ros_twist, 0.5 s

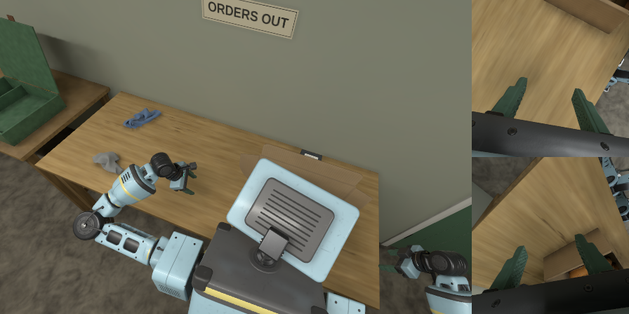R 336 -476 170, 17 30 -94, -86 50 0, 70. L 385 355 192, 26 -36 -89, -95 -26 -17, 66. Base. Camera -59 73 1071, 59 13 -79, 30 -95 6

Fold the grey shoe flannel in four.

right_twist: {linear: {x: 0.000, y: 0.000, z: 0.000}, angular: {x: 0.00, y: 0.00, z: 0.00}}
right_gripper: {position: 0.070}
left_twist: {linear: {x: 0.000, y: 0.000, z: 0.000}, angular: {x: 0.00, y: 0.00, z: 0.00}}
left_gripper: {position: 0.066}
cmd_vel: {linear: {x: 0.002, y: 0.140}, angular: {z: -0.012}}
